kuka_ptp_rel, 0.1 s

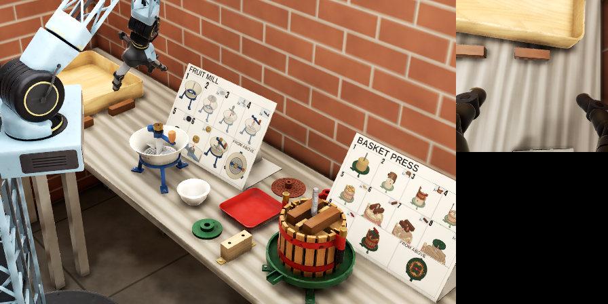R joints -28 45 36 115 -6 10 23, 342 615 198, -16 44 -88, 83 54 12, 130, tips 0 -78 176, 30 124 157, 0 75 178, -30 119 162. Torso joints 594. Base. Camera 278 -1556 1218, 16 83 -53, 98 -18 0

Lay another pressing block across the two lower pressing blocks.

PTP_REL {A1 -1.64, A2 2.40, A3 -0.18, A4 -2.65, A5 0.27, A6 0.81, A7 0.23}
GRIP(130.3)
